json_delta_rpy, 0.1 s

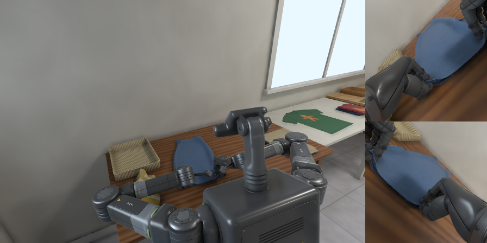R 462 -91 20, 23 6 -97, 94 23 23, 0, tips 17 31 123, 21 44 123, 4 42 123, -13 47 122, -27 49 110. L 463 90 20, 23 -5 -97, -95 20 -23, 0, tips 16 -32 123, 21 -44 123, 5 -43 123, -13 -47 122, -28 -49 109. Base. Camera -243 322 701, 86 -28 -41, -33 -94 -5

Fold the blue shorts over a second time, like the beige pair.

{"right": {"position": {"x": -0.6, "y": -0.4, "z": 4.5}, "rotation": {"roll": -0.2, "pitch": 0.4, "yaw": 0.0}}, "left": {"position": {"x": -0.5, "y": -0.3, "z": 4.4}, "rotation": {"roll": 0.0, "pitch": 0.4, "yaw": 0.0}}}
